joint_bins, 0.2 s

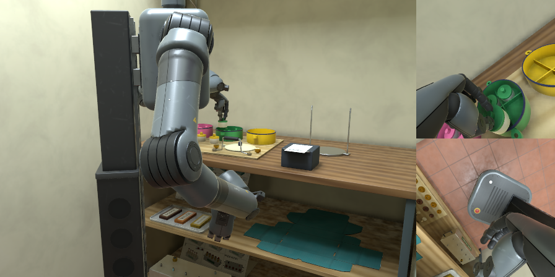R joints -15 45 -51 106 -128 43 -45, 190 -6 751, 14 92 -36, -29 -31 -91, 35, tips 17 21 124, 26 72 125, 6 73 124, -15 73 121. L joints -29 45 35 102 34 -66 35, 316 714 969, 0 -1 -100, -59 -81 1, 0, tips 16 -34 123, 24 -57 125, 6 -45 64, -14 -42 57. Torso joints 747. Base. Camera -7 -1023 1244, 14 97 -21, 99 -15 -1

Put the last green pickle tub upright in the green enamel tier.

128 128 128 128 128 128 128 92 128 128 128 128 128 128 128 128 128 128 128 128 143 137 118 116 133 131 121 0 128 128 128 128 128 128 128 128 128 128 128 128 128 128 128 128
